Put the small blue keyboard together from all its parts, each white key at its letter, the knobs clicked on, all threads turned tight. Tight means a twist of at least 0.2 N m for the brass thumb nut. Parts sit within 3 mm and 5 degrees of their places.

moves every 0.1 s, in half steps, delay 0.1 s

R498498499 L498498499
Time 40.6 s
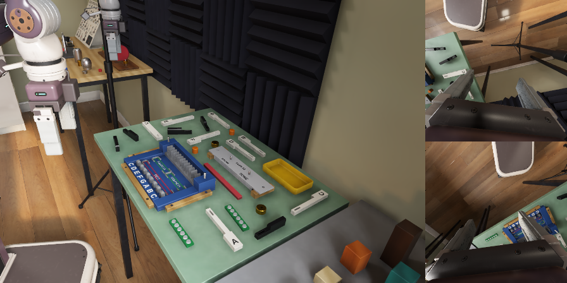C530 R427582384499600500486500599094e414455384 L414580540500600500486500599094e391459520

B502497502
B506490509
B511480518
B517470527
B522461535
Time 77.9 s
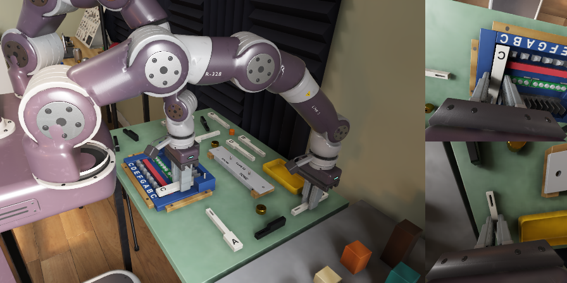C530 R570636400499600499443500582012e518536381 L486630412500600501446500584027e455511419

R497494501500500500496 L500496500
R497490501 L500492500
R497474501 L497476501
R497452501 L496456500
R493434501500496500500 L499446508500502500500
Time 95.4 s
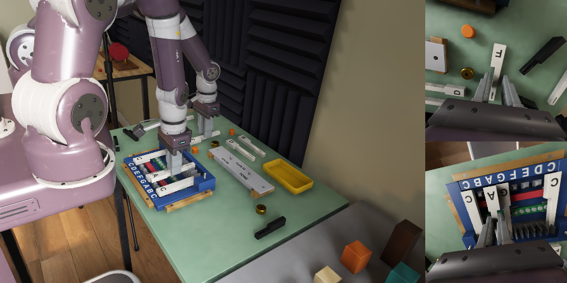C530 R480628420499600499446500584012e470502403 L501632486500600500442500582027e459522466

R498516499
R498508499
L500498500
hold
L498498499
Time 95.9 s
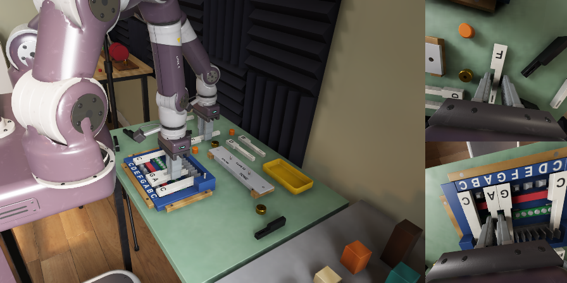C530 R479630420499600500446500584012e471505405 L501634486500600500443500582027e460524466

hold
hold
R499500497500500500510 L498498499500500500482
R499500497500500500505
hold
hold
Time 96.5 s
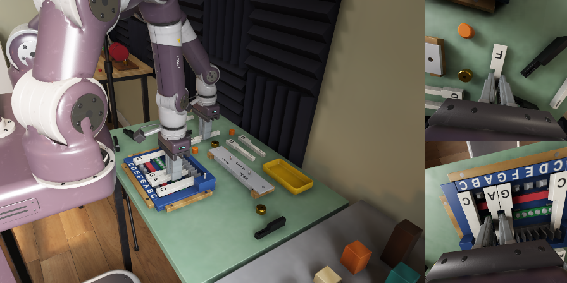C530 R479631420499600499446500584017e471505405 L501634486500600500442500582012e460524466

hold
R498492499 L501494498500500500496
R498484499 L501484498
R498466499 L499462497
R500448496 L497442497
R507442485 L492432488
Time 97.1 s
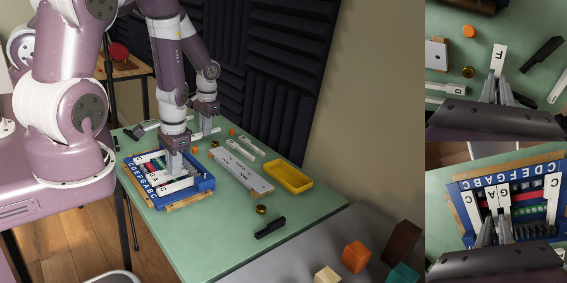C530 R479626420499600500446500584017e470502403 L501629486500600500442500582012e459521465

R515450472 L484434473
R531470441 L469454442
R548488412 L455476414500502500500
R557498392 L444490394
R560500385 L439496383499502502500
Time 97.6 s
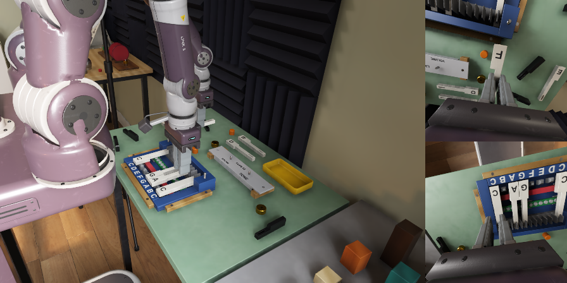C530 R487617406499600500446499584017e472493391 L493617472501600501443500582012e453507458

R560500385 L437500382499502502500
R556500389 L438500385499504502500
R545504409 L438502389
R533508436 L443504398497502501500
R517508466 L457514424
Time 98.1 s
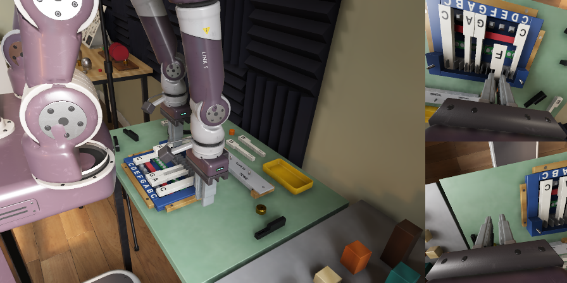C530 R501617379499600501446498584017e484492373 L478617442500600502445499583012e446498440

R507508485 L471522452497502501500
L484522477
L494516493
L498508499
hold
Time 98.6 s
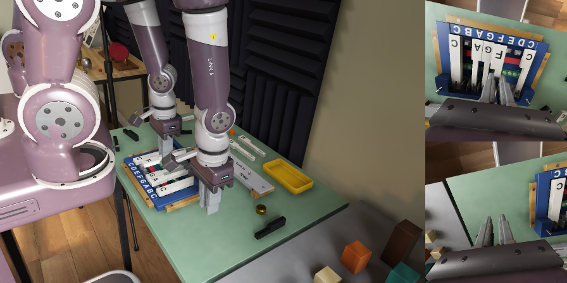C530 R503619376499600500446500584017e487494370 L473622433500600500446500584012e446500433

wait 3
R497500501 L497500501
hold
R497498501
L497498501
R497498501
hold
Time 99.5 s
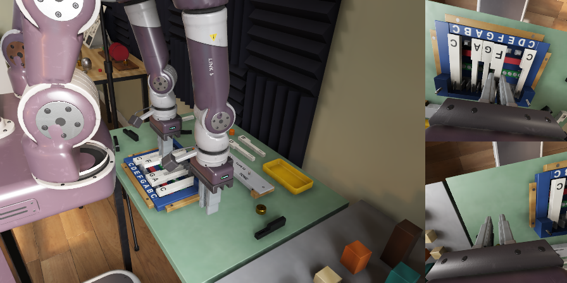C530 R503619376499600500446500584017e487494370 L473622433500600500446500584012e447500433

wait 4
L497502501
L497506501
L496512498
L496518498
L498522499
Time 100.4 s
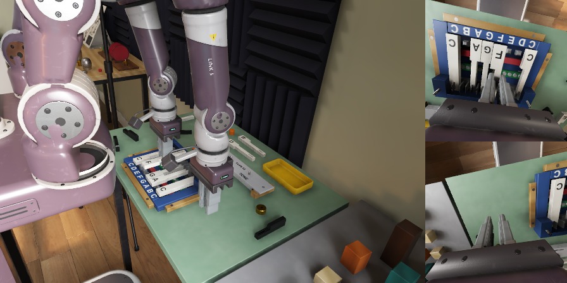C530 R503619377499600500446500584017e487494371 L473624433500600500446500584012e448502433

L497524501
L497522501
L497516501
L498510499
hold
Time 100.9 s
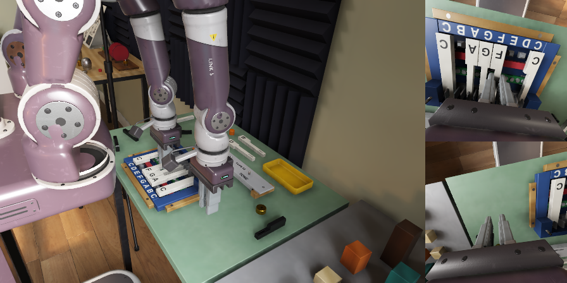C530 R503619377499600500446500584017e487494371 L473630433500600500446500584012e451506433

hold
L497500501500498500510
L497500501500498500505
L497500501500500500500
hold
